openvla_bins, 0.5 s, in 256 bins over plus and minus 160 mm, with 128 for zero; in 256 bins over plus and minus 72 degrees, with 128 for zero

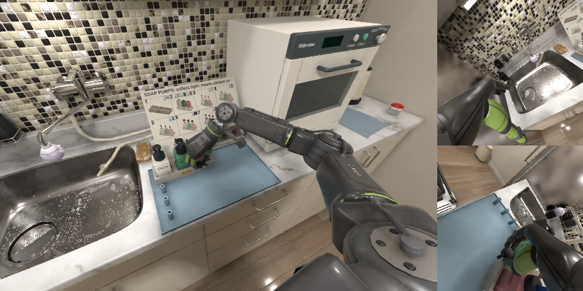R -70 66 646, -11 60 79, -83 38 -41, 20, tips 14 29 124, 24 64 125, 6 63 124, -10 40 59, -21 41 54. L -532 91 104, 0 75 66, 47 58 -67, 96, tips 15 12 123, 21 -106 124, 4 -106 125, -13 -107 122, -28 -104 102. Base. Head -28 41. Camera 1406, 0 -75 -66

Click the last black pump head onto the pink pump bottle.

127 65 101 128 173 167 15 129 129 128 128 128 128 128 128 128 128 129 127 128 129 126 128 128 128 128 128 128 255 128 128 128 128 128 128 128 128 128 128 128 128 128 128 128 128 128 128 128 128
